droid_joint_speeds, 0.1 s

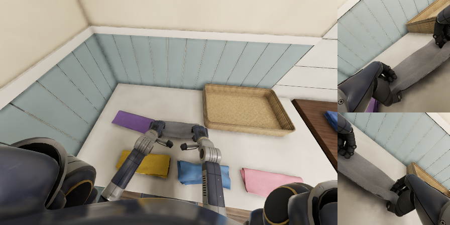R joints 34 -28 -37 113 -8 -38 -8, 407 -102 21, 26 7 -96, 96 7 26, 26, tips 16 23 124, 21 63 126, 4 65 126, -13 63 121, -28 70 110. L joints -14 -19 -8 112 -17 -43 24, 407 94 22, 24 -9 -97, -97 6 -25, 36, tips 15 -16 124, 21 -67 125, 4 -66 125, -12 -60 122, -27 -62 109. Torso joints 612. Base. Head 8 55. Camera 105 9 662, 57 8 -82, 14 -99 0

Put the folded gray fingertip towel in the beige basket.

[0.07, 0.15, -0.07, 0.04, -0.01, -0.17, 0.04, 0.82, 0.000, 0.012, 0.000, 0.000, -0.016, 0.000, 0.000, -0.018, 0.000, 0.000, -0.015, 0.000, -0.001, -0.022, 0.000, -0.03, 0.09, 0.04, 0.08, 0.16, -0.24, -0.13, 0.73, 0.000, 0.000, 0.000, 0.000, 0.009, 0.000, 0.000, 0.012, 0.001, 0.000, 0.025, 0.000, 0.000, 0.013, 0.000, 0.002, 0.000, 0.000, 0.00, 0.00, 0.00]
